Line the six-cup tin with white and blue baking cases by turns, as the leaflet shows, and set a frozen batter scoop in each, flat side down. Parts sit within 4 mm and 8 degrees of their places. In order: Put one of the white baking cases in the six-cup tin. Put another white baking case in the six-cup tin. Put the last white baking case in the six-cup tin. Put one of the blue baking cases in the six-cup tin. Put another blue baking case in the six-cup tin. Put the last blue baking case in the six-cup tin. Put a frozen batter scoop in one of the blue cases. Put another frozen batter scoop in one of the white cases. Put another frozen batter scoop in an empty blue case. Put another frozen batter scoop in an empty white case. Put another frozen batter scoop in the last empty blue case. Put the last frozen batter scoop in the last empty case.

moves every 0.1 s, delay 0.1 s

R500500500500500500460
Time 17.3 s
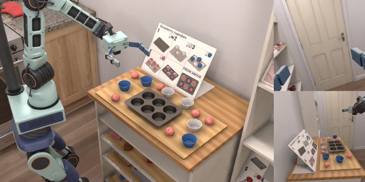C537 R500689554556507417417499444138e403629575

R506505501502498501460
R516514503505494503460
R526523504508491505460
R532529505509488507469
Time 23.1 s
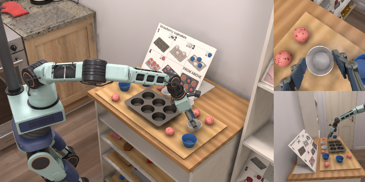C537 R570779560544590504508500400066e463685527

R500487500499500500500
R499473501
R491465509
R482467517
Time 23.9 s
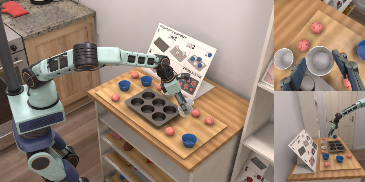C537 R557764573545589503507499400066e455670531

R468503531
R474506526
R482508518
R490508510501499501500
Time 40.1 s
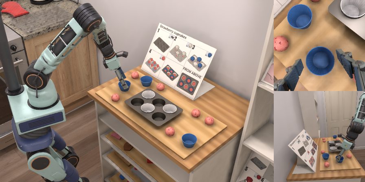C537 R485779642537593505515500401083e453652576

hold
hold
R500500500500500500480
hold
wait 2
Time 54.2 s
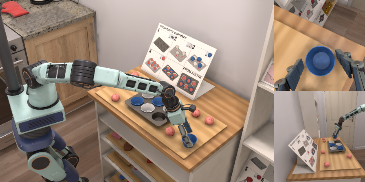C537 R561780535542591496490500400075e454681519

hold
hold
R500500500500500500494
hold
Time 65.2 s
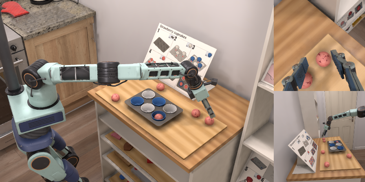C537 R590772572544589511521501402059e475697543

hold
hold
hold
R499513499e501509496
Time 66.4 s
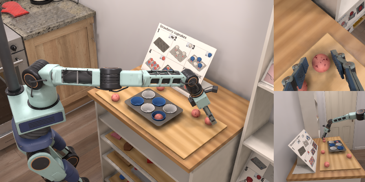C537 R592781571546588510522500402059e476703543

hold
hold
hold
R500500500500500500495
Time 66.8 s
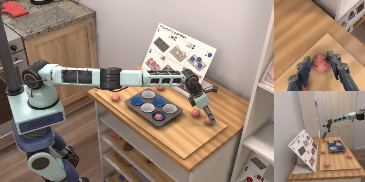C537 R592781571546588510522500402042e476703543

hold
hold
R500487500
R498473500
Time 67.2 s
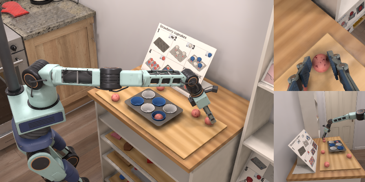C537 R592781571546588510522500402041e476703543

R488465504
R476467509500501500500
R464479513
R455492515501501501500e477464481
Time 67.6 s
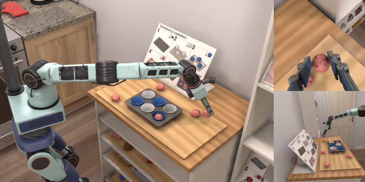C537 R586768573546588509521499402041e472692540

R451500516e476466484
R450500516501501502500e477467491
R451501516500502502500e478469496
R452502517
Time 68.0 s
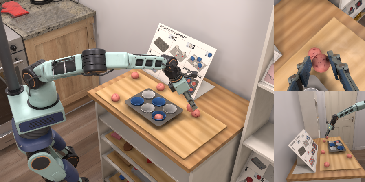C537 R566766580546588509519500402041e461675533

R458504515500501501500
R464505512
R476507508
R487507505
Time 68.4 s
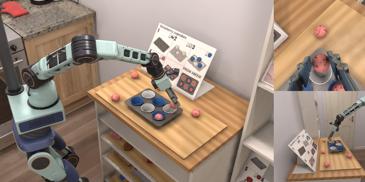C537 R547767586546588508517500401041e453663535

R495505503
hold
hold
hold
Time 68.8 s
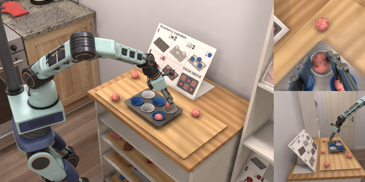C537 R544769588546589508517500402041e453662536

R499508501
R499516501
R499516501
R499510501
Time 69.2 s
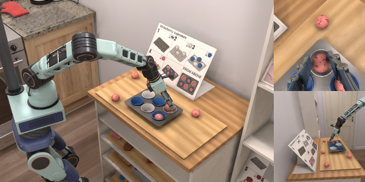C537 R544774588546589508517500402041e454663537

R499505500
R500503500500501500517
hold
hold
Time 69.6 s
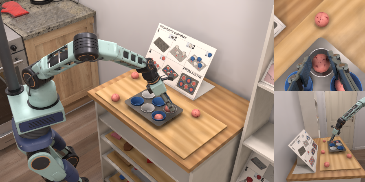C537 R543776588546588508516500401041e455664538

hold
hold
hold
hold
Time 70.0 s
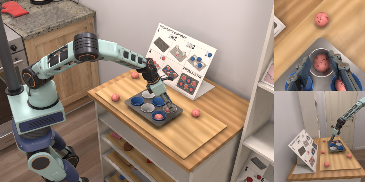C537 R543776588546588508516500401050e455664538

hold
hold
hold
R501498499500504500517e500500500
R501496499500508500500
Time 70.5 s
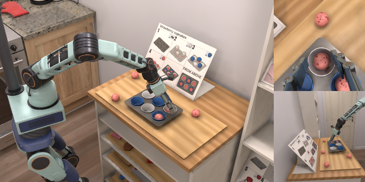C537 R544776588546589507516500401058e455664538

R501497499500510500500
R500500500500510500500
R500504499500506500500
R500507500500502500500
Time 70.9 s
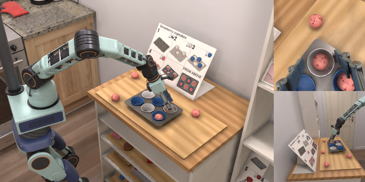C537 R544775588547588501502500400075e456663541

R500508500
R500506501
hold
R500501500
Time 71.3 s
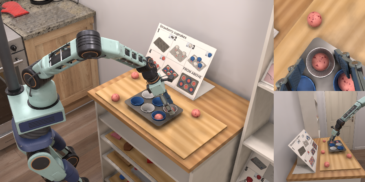C537 R544778588547589501501500400075e457664542

R500500500500500500487
R500500500
hold
hold
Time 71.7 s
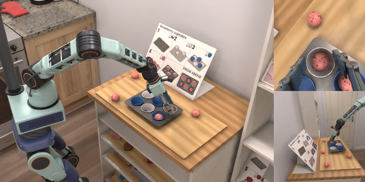C537 R544778588547588501501500400067e457664542

hold
R500500500500500500495
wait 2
R499500499
R498500499
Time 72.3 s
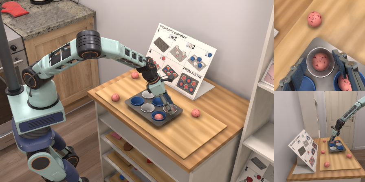C537 R544778588547588501501500400065e457664542

hold
R500500500500500500510
hold
hold
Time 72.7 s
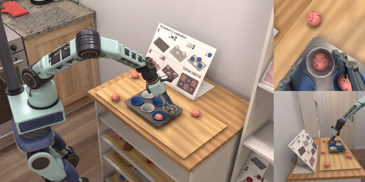C537 R543778587547588501501500400070e457664542

hold
hold
hold
R503488500500500500484
R509477499500501501500
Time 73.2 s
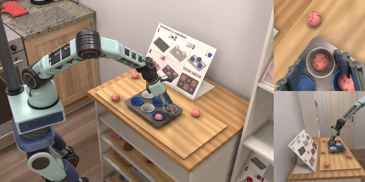C537 R543778587546589501501500400075e457664542

R525478499500502501500
R542488498500502501500e518523500
R551496498500502502500e526533503
R551500498500502501500e528535509
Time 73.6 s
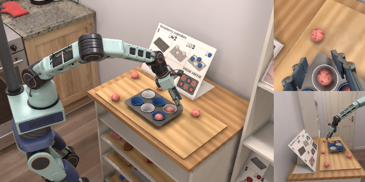C537 R557770587545589500499500400060e459667542

R546502499500502500500
R538505499500502500500
R526506499
R515506499500501499500
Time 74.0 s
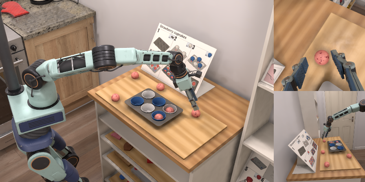C537 R575771586542591499496501400060e470681547

R506504499
hold
hold
hold
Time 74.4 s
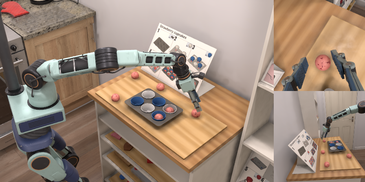C537 R577773586543590498495501400060e473685549

R500512499
R500523498
R500522499
R500512500
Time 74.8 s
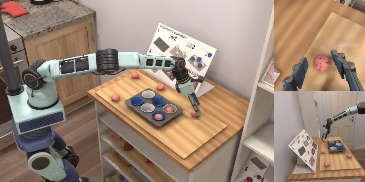C537 R577779585543590498495500400060e473687549

R500505500
hold
hold
R500499499500500500479
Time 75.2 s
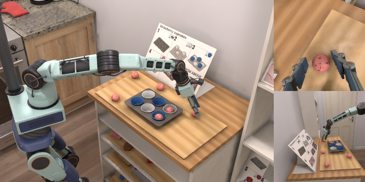C537 R577781585543590498495500400060e474688549

hold
R500500500
hold
hold
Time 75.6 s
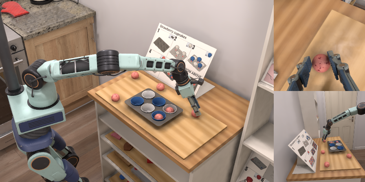C537 R577781585543590498495501400042e474688549

hold
R500487500499500500496
R498474501e495489498
R488466504500499500500
R477467508500498500500
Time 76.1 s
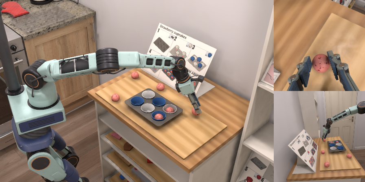C537 R577776585543590498495500400041e473685549

R465478513500497500500
R457492517500497501500
R453500517500498501500
R452500517500498501500e481475497
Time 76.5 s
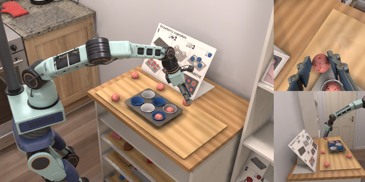C537 R563766591544590499499500400041e464671546

R452501517501497501500e481477498
R454502517501497502500e482478502
R458504515500497502500e485482505
R467505513e489487505
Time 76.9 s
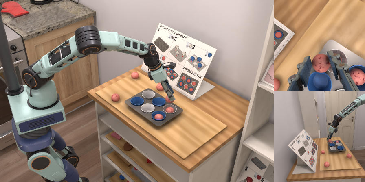C537 R542766598544590501503500400041e456660546

R478507509500499501500
R488508505
R495505502
R498501501500499500500
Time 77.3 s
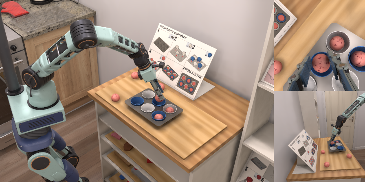C537 R532769602543590502505500400041e453656548

hold
R500500500
R500502500
R500508498
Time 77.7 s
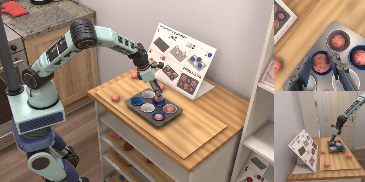C537 R531769602543590502505500400041e452656548

R499515497
R499514498
R499509499
R499505500
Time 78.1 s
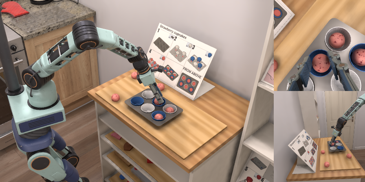C537 R531774602543590502505500400041e454658549

R500503500500500500517
hold
hold
hold
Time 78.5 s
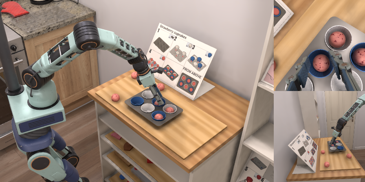C537 R531776601543590502505500400054e455658549

hold
hold
R500490504
R501482510
R503484525501499501500
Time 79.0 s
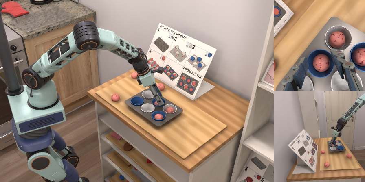C537 R531774602543590502505500400058e454658549

R505492539500498501500e514509515
R506498546500498501500
R506500548500498501500
R505501547500498501500
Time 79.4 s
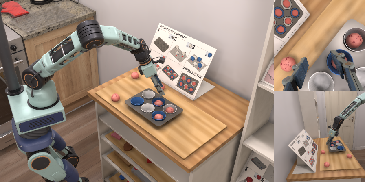C537 R533770617542591503508500400058e459660555

R505501546500497500500
R505503538500498500500
R504504531
R503506521500499500500
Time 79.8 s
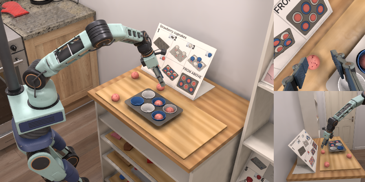C537 R535771636540591504511500401058e466666568

R501506512e506509505
R501503504501499500500e504505499
R500501501e501501498
hold
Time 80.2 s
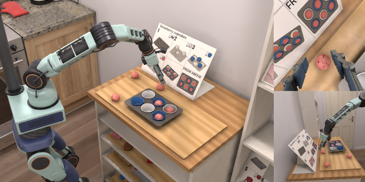C537 R536773642540592505512500401058e468670572

hold
R500512498
R500523497
R500522499
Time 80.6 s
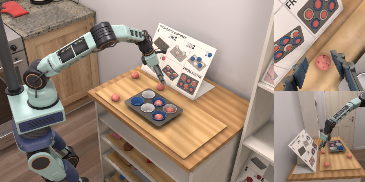C537 R536775642540592505512500401058e469670572

R499513500
R499505500
hold
hold
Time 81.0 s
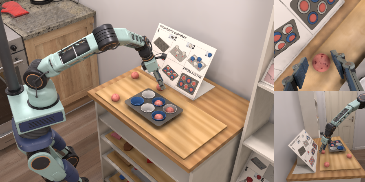C537 R536781642540592505512500401058e470673573

R500500500500500500480
hold
hold
hold
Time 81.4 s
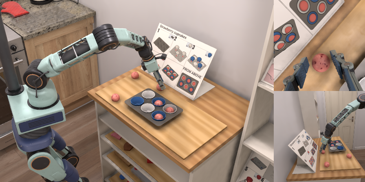C537 R536781642540592505512500401051e470673573

hold
hold
R500499500500500500496
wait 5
R500486500
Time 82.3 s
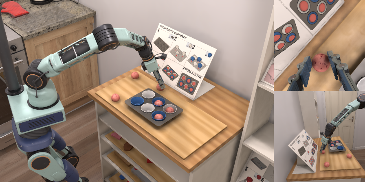C537 R536781642540592505512500401041e470673573

R499472498
R491465488500498500500e486480482
R483468476500496500500
R476480464500496500500
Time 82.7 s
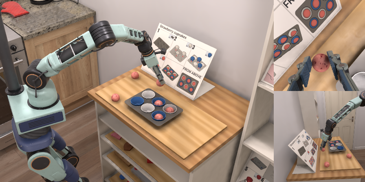C537 R534771640540591506513500401041e466667569

R472494460500496501500
R473502462499497501500e477482472
R477505467499497501500
R483507477
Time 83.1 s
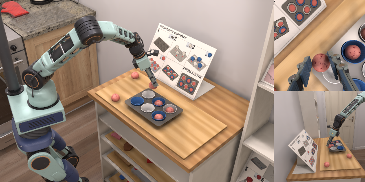C537 R523766624540591508519500402041e455656556

R490508487500499501500
R497506495
hold
R500500500
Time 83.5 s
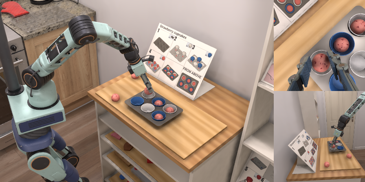C537 R518769617539592509521500402041e451654552

hold
R500501500
R500509500
R500516500
R501515501
